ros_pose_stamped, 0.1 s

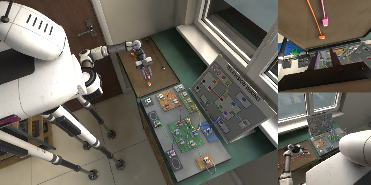R 602 106 87, 1 -68 -73, 100 1 0, 33. Base. Camera 377 -591 1006, 11 54 -83, 93 -36 -11
pose: {position: {x: 0.6018, y: 0.1055, z: 0.0874}, orientation: {x: 0.654, y: 0.662, z: -0.257, w: 0.259}}
gripper: {position: 0.0329}
base: {forward: 0.0000, left: 0.0000, turn_left: 0.000}

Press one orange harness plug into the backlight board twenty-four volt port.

pose: {position: {x: 0.6000, y: 0.1151, z: 0.0769}, orientation: {x: 0.655, y: 0.662, z: -0.256, w: 0.259}}
